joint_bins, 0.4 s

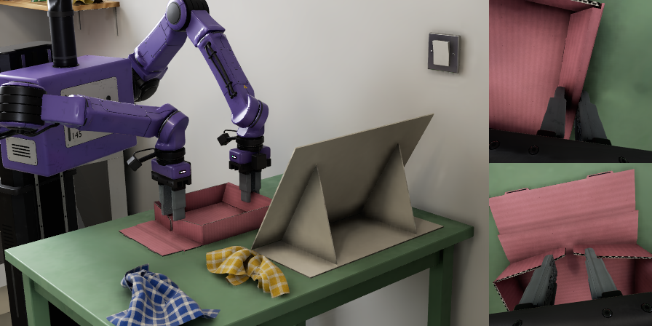R joints 109 33 67 109 -52 -88 26, 447 -83 55, 0 -1 -100, -95 32 0, 39. L joints 138 -4 14 96 7 -50 12, 518 132 41, -1 -3 -100, 32 95 -3, 17. Torso joints 661. Base. Camera 1570 -1428 685, -54 79 -28, 83 56 -3

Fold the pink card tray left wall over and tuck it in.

127 127 128 126 128 128 127 110 123 124 125 124 127 130 130 19 128 128 128 128
